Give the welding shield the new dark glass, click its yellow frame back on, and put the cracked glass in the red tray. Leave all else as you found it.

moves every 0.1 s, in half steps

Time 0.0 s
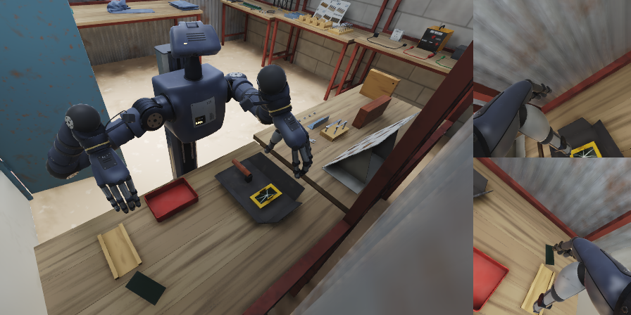C544 R431639354500600500566500425096t515488623i521606624m504606625r487607622l472604602e366652387 L541614367500600500434500575096t515512623i521394624m504394625r487393622l472396602e539621441

hold
B498500494
B492500480
B485501462
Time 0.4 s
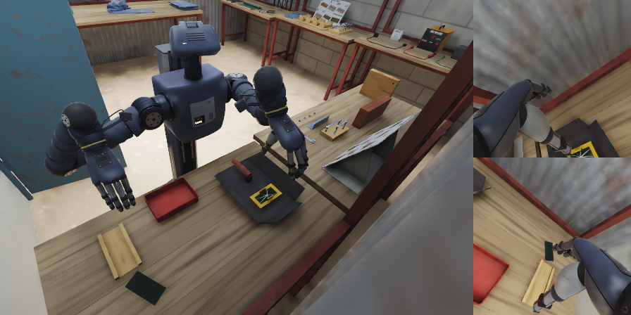C544 R425640357499600500563501422096t515488623i521606624m504606625r487607622l472604602e362652391 L535614365499600500437499578096t515512623i521394624m504394625r487393622l472396602e536621440

R491498504 L489496503 B479501448
B476501442
B477501443
B480501451
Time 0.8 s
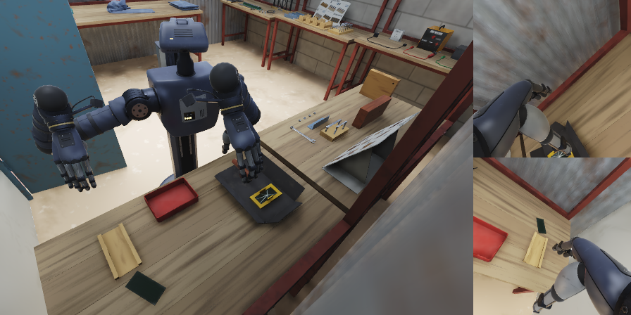C544 R394639373500600500548500412096t515488623i521606624m504606625r487607622l472604602e341652416 L504613362500600500452500588096t515512623i521394624m504394625r487393622l472396602e520621435

B486501467
B494500486
R507500497 L508502498
hold
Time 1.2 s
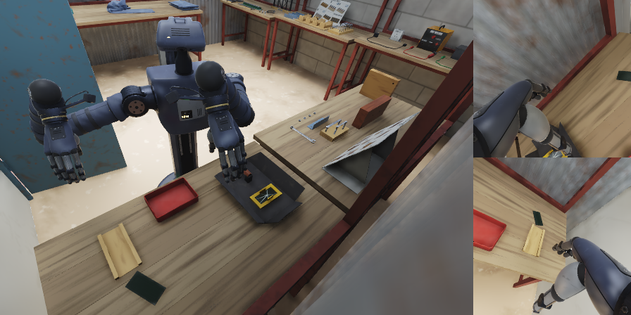C544 R389639377500600500544500410096t515488623i521606624m504606625r487607622l472604602e334652426 L498614362500600500455500590096t515512623i521394624m504394625r487393622l472396602e514621434

hold
hold
hold
hold
